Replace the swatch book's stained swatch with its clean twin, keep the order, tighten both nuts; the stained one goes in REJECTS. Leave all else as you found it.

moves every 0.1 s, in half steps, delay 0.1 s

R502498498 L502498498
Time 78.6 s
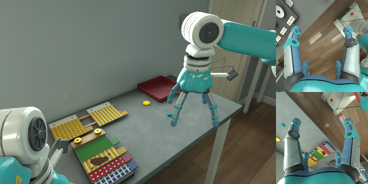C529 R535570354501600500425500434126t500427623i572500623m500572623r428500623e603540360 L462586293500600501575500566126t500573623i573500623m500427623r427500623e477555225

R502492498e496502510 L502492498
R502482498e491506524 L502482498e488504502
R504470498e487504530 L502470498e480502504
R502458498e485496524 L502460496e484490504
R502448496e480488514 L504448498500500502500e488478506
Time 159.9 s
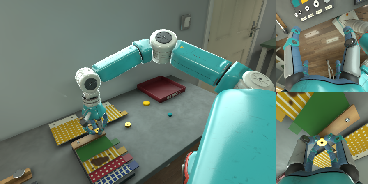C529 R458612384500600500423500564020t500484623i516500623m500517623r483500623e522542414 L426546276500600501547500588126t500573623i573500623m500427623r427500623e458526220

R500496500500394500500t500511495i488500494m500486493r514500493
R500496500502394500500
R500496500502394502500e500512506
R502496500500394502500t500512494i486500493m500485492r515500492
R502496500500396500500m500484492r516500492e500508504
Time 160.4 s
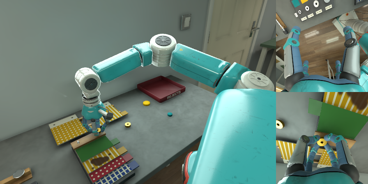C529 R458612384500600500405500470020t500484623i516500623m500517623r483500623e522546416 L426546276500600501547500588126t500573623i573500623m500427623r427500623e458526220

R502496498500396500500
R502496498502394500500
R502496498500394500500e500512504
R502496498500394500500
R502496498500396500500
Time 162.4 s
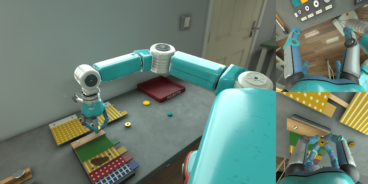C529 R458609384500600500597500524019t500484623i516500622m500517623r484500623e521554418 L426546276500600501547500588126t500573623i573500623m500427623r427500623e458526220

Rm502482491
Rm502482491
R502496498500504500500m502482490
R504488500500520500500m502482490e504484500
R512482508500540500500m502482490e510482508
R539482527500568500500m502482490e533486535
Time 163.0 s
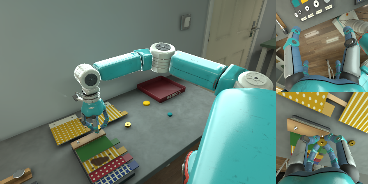C529 R458608384500600500598500518019t500484623i516500622m500517623r484500623e522552418 L426546276500600500547500588126t500573623i573500623m500427623r427500623e458526220

R565492547500592500500m502482491e555482557
R571506552500602500500t500514493i485500493m502481490r517500492e561486559
R563522545498604498500t500515492i483500491m502480488r519500490e555496549
R541550529498602498500m502479488
R520568514500594498500m502479488
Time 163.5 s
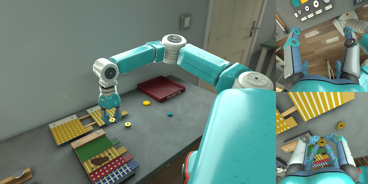C529 R472609395500600500580500440019t500484623i516500622m500517623r484500623e535549431 L427546276499600501547500588126t500573623i573500623m500427623r427500623e458526220

R508560504500566500500m502480489
R502540500500536500500m502480489
R500518498m502480488
R502504498500504500500m502480488
R502498500m503480488
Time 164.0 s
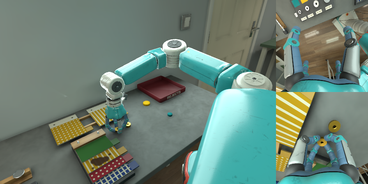C529 R475622397500600500539500408019t500484623i516500622m500517623r484500623e536555433 L426546276500600501547500588126t500573623i573500623m500427623r427500623e458526220

Rm503480489
Rt500512494i487500494m502484492r514500493
Rt500504498i496500498m501494498r505500498
R502496500t500499500i501500500m500501500r499500500
Rt500498500i502500500m500502500r498500500
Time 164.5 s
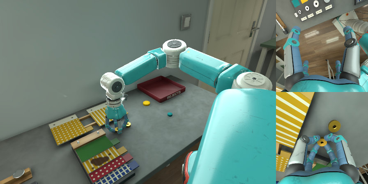C529 R475622397500600500538500408020t500484623i517500623m500517623r483500623e536555433 L426546276500600501547500588126t500573623i573500623m500427623r427500623e458526220

Rt500497500i503500500m500503500r497500500
Rt500496500i504500500m500504500r496500500
Rt500491500i508500500m500508500r492500500
Rt500493500m500506500
hold
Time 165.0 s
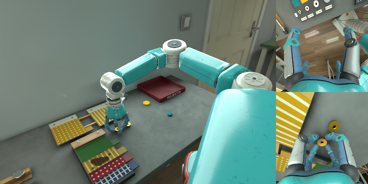C529 R475622397500600500539500408031t500478623i522500623m500522623r478500623e536555433 L426546276500600501547500588126t500573623i573500623m500427623r427500623e458526220

Rm500502500
hold
hold
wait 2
R502476498500502500500t500492500i508500500m500508500r492500500
R500456498500506500500t500488500i512500500m500512500r488500500
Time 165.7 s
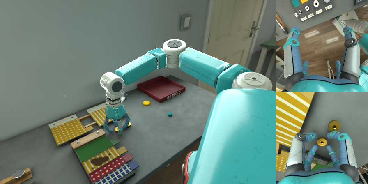C529 R475621397500600500538500407042t500472623i528500623m500528623r472500623e536554433 L426546276500600501547500588126t500573623i573500623m500427623r427500623e458526220

R496434496500516500500t500489500e502462492
R490426490500526500500
R467438473502532500500
R445460455500532500500
R431480446500530500500
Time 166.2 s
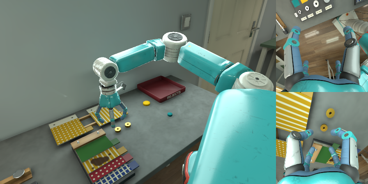C529 R468606391500600500515500401064t500461623i538500623m500538623r461500623e530546426 L427546276499600501547500588126t500573623i573500623m500427623r427500623e458526220

R427492444500530500500
R427498442500530502500e438504421
R435500447500530502500
R459506467500522502500
R486514488500512500500
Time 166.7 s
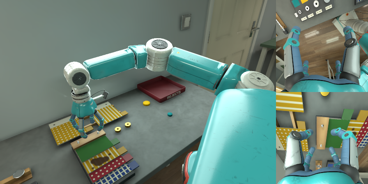C529 R450606378500600500489500401064t500461623i539500623m500538623r461500623e516548407 L426546276500600501547500588126t500573623i573500623m500427623r427500623e458526220

hold
R502502500
hold
hold
R502510502
R504524502500502502500
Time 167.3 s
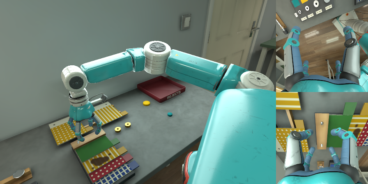C529 R449608378500600500487500401064t500461623i539500623m500538623r461500623e515550407 L426546276500600501547500588126t500573623i573500623m500427623r427500623e458526220

R504530500
R502528500
R502522500
R502512500
R502504498
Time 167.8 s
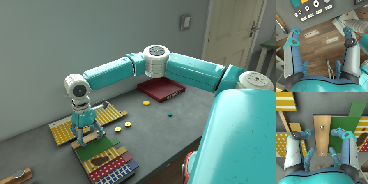C529 R450615378500600500486500401064t500461623i539500623m500538623r461500623e515553408 L426546276500600501547500588126t500573623i573500623m500427623r427500623e458526220

R502500498
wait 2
Rt500505500i496500501m500495500r505500500
hold
Rt500506500r505500500
Rt500506500i495500500m500495500r506500500
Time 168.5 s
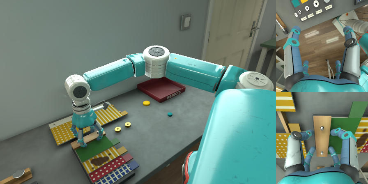C529 R450616378500600500486500401056t500465623i537500623m500535623r465500623e515554408 L427546276499600501547500588126t500573623i573500623m500427623r427500623e458526220

Rt500506500i495500500m500495500r506500500
Rt500501500m500499500r501500500
Ri495500500m500501500
Ri495500500
Rt500504499i498500499m500497499r504500499
Rt500507498i493500499m500491498r510500498
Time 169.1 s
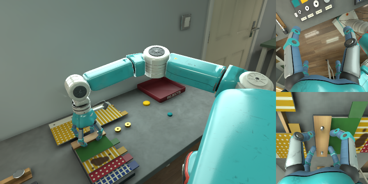C529 R450616378500600500486500401053t500468624i535500623m500534623r467500624e515554408 L427546276500600501547500588126t500573623i573500623m500427623r427500623e458526220

Rt500511497i488500497m500485496r515500496
Ri487500497r513500496
R502494498
R502482498
R502468498
R502462500502504500500
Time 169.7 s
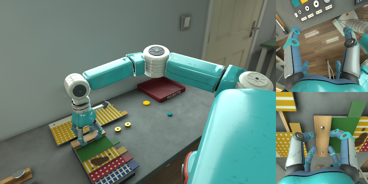C529 R450614378500600500486500401049t500470623i533500623m500533623r470500623e515553408 L426546276500600500547500588126t500573623i573500623m500427623r427500623e458526220

R516460502500510500500
R540460505500522500500e527464529
R566468512500528500500e545460551
R588482516500528500500e555470565
R600494518500528500500e564474567
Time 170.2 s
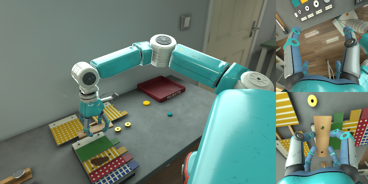C529 R460605380500600500469500405049t500470623i533500623m500533623r470500623e521545414 L426546276500600501547500588126t500573623i573500623m500427623r427500623e458526220

R602498520500526500500e567478562
R604498518498526498500e569480556
R604498518498526498500
R604498518500526500500
R604500518500526498500
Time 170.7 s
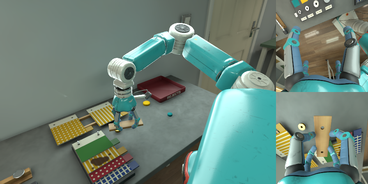C529 R488605385499600500446500416049t500470623i533500623m500533623r470500623e540539431 L426546276500600501547500588126t500573623i573500623m500427623r427500623e458526220

R598512516500528498500
R590528516500532498500
R568548512500532498500e540512521
R534568505500530500500e508526514
R510568502500522500500e486534506
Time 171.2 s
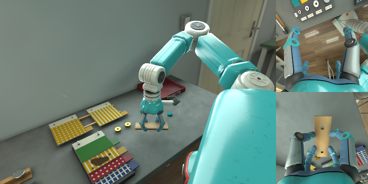C529 R511613389499600501425500434049t500470623i533500623m500532623r470500623e557539440 L427546276500600501547500588126t500573623i573500623m500427623r427500623e458526220

R502550500500512500500e484526502
R502528500500506500500e490514500
hold
R500500498i489501497r511501496
Ri489501497r511501496
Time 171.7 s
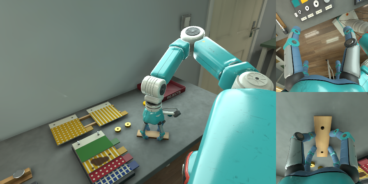C529 R512623389500600501419500441049t500470623i533500623m500532623r470500623e555544441 L427546276499600501547500588126t500573623i573500623m500427623r427500623e458526220

Ri489501497r511501496
R502498500i489501497r512501496
Ri489501497r512501496
Ri489502497r511502497
R500498500i489502497r511502497
R502498500i489502497r511502497
Ri489502497r512502496
Ri489502497r512502496
Ri489502497r511502497
Rt500506498i492501498m500491498r508501498
R500498500t500502500i498500500m500497500r502500500
Rt500499500i501500500m500501500r499500500
Rt500498500i502500500m500502500r498500500
R500500498t500497500i503500500m500503500r497500500
Rt500495500i504500500m500504500r496500500
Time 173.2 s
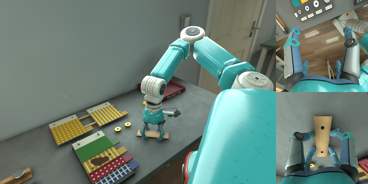C529 R511623389500600501419500441053t500468623i535500623m500534623r467500623e555544441 L426546276500600501547500588126t500573623i573500623m500427623r427500623e458526220

Rt500491500i508500500m500508500r493500500
Rt500490500i509500500m500508500r492500500
Rt500492499i509500500m500508499r493500499
Rt500497500m500506500r494500500
Rt500501500i505500501m500502500r497500500
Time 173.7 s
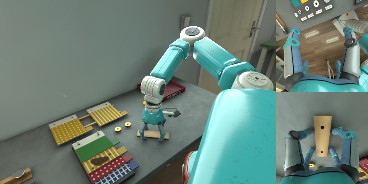C529 R511623389500600500419500441073t500457623i543500622m500544623r458500623e555544441 L426546276500600501547500588126t500573623i573500623m500427623r427500623e458526220

R502498500t500503500m500497500r501500500
Rm500496500r503500500
Rm500496500
Ri502500500
hold
Ri501500500
R502494500t500494500i508500500m500506500r494500500
R502476500t500485500i518500499m500514500r485500500
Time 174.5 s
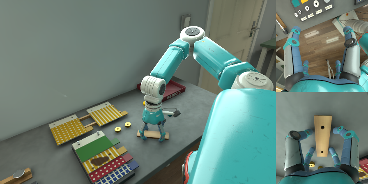C529 R511623389500600500419500441067t500460623i545500623m500540623r460500623e555544441 L426546276500600501547500588126t500573623i573500623m500427623r427500623e458526220

R498452498t500478500i523500499m500522500r478500500
R492428494t500474500i522500500m500526500r473500500
R480420492t500484501m500521500r479500500
R450438483t500489499i506500500
R421464474
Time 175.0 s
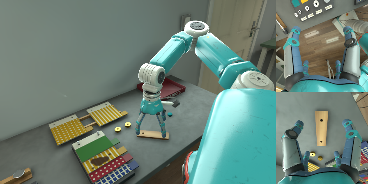C529 R508608388499600501419500441126t500431624i573500623m500571624r429500624e554537438 L427546276499600501547500588126t500573623i573500623m500427623r427500623e458526220

R407484470500498500500e423496458
R405494470t500499500e423502454
R407496470e427508452
R407496468
R405498468
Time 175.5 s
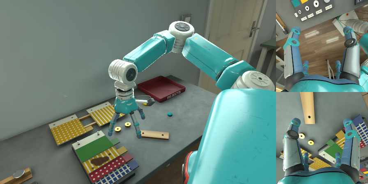C529 R482605380500600500420500441126t500427623i573500623m500573623r427500623e533538425 L427546276499600501547500588126t500573623i573500623m500427623r427500623e458526220

R407498470
R407498472
R415502474
R440510479
R468514489
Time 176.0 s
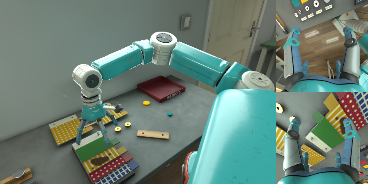C529 R459605373500600500420500440126t500427623i573500623m500573623r427500623e520544412 L426546276499600501547500588126t500573623i573500623m500427623r427500623e458526220

R488508496
R498502500
hold
hold
R502496500
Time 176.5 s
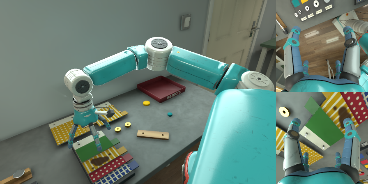C529 R454608372500600500420500441126t500427623i573500623m500573623r427500623e517546408 L426546276500600501547500588126t500573623i573500623m500427623r427500623e458526220

R502496500500498500500i504500498r496500498
Ri512500494r488500493
Ri515500492r486500492
Ri514500492r483500489
Ri511500492r489500493
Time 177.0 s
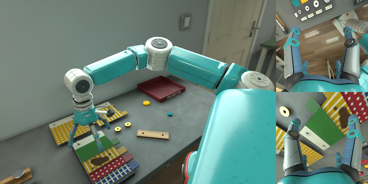C529 R454608372500600500420500440126t500427623i585500617m500573623r416500618e517546408 L426546276500600501547500588126t500573623i573500623m500427623r427500623e458526220

Ri509500493r490500493
Ri507500494r494500495
hold
R502500498
R500512498e498504498
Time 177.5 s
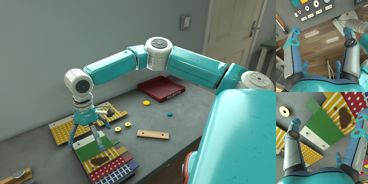C529 R454608372500600500420500440126t500427623i596500609m500573623r405500610e517546408 L426546276500600501547500588126t500573623i573500623m500427623r427500623e458526220

R500526498e496506496
R500532498e496516500
R502532498e496520502
R502526498498500500500e498514502
R502518500e500508502
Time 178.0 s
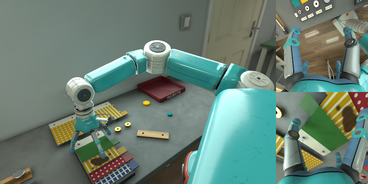C529 R454616372500600500420500440126t500427623i596500608m500573623r405500610e516550408 L426546276500600501547500588126t500573623i573500623m500427623r427500623e458526220

R502508500e498506500
Re500506502
hold
hold
hold
Rt500501500m500499500
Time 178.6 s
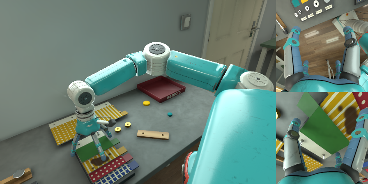C529 R454618372500600500420500440126t500428623i596500608m500573624r405500610e516551408 L426546276500600501547500588126t500573623i573500623m500427623r427500623e458526220

Rt500509500m500491500
Rt500512500m500488500
Rt500511500m500490499
Rt500505500m500501499
Rt500501501i498500502m500495502r500500499
Rt500503502i495500504m500489504r503500502
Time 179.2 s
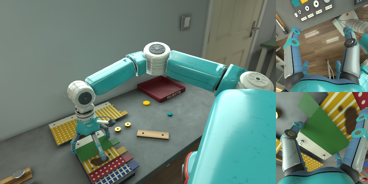C529 R454618372500600500420500440117t500436623i596500608m500567623r405500610e516551408 L426546276500600501547500588126t500573623i573500623m500427623r427500623e458526220

R500490498m500488504r505500504
R502478498t500507501i495500504m500488502r505500504
R502470498t500508501i495500504m500490501r503500502
R502466500i495500504r502500501
R502464500i494500504
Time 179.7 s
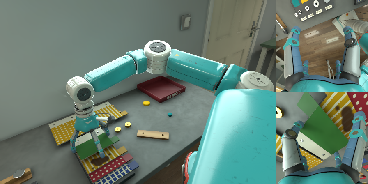C529 R454613371500600500420500440116t500435623i590500614m500564624r414500617e516549408 L426546276500600501547500588126t500573623i573500623m500427623r427500623e458526220

R502462500i494500504
R502470500i494500504m500489502
Ri494500503r497500498
hold
hold
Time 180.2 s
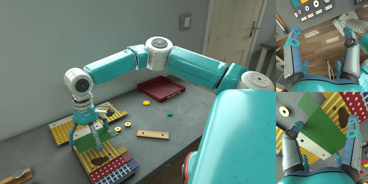C529 R454607372500600500420500440116t500435623i581500619m500564624r418500619e517546408 L426546276500600501547500588126t500573623i573500623m500427623r427500623e458526220

R502494500i497500501
R508484502
R520476504
R546478513e529472533
R573486522500502500500
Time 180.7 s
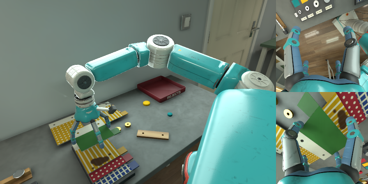C529 R459604373500600500420500440116t500435623i577500620m500564624r417500619e520542412 L426546276500600501547500588126t500573623i573500623m500427623r427500623e458526220

R589492526
R595496528
R595498528
R595498528
R595498528e569484546
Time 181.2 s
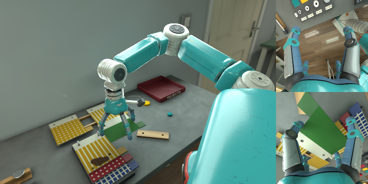C529 R484603381499600500420499441116t500435623i577500620m500564624r417500619e538538429 L426546276500600501547500588126t500573623i573500623m500427623r427500623e458526220

R595498528
R593502526502502498500
R589512526
R575536522
R552558517
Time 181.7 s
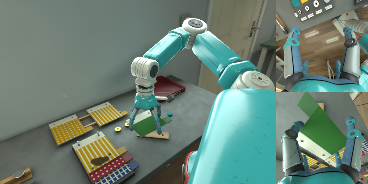C529 R508608388500600501419500441116t500435623i577500620m500564624r417500619e556537439 L427546276500600501547500588126t500573623i573500623m500427623r427500623e458526220

R528562507
R508556502
R500542498e484518500
R500528498
R502514500
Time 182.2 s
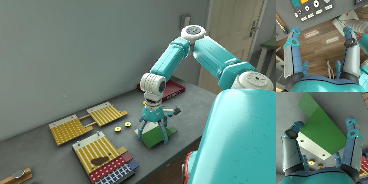C529 R511622389500600501419501441116t500435623i577500620m500564624r416500618e555544441 L426546276500600501547500588126t500573623i573500623m500427623r427500623e458526220

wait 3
Rt500503501m500494501r499500499
Rt500501500m500500501r499500500
Rt500499500m500502500
Rt500497500m500503500r499500499
Rt500496500m500503500
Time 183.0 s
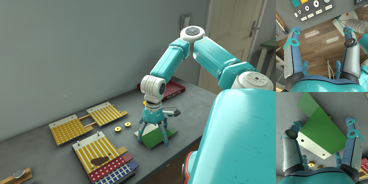C529 R512622389500600501419501441120t500434623i577500620m500567624r417500618e555544441 L426546276500600501547500588126t500573623i573500623m500427623r427500623e458526220

Rt500495500i505500497m500505500r496500498
Rt500496500i510500495r492500494
Ri514500492m500503500r490500493
Rr491500493
Rt500499500i509500493r494500495
Ri506500495
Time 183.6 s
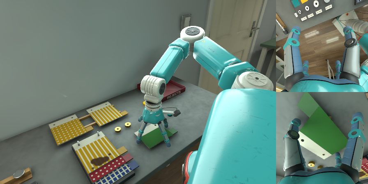C529 R512622389500600501419501441126t500428623i590500614m500573623r408500612e555544441 L426546276500600501547500588126t500573623i573500623m500427623r427500623e458526220

Rr498500498
hold
hold
Ri501500499
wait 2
R500476500
R500454498
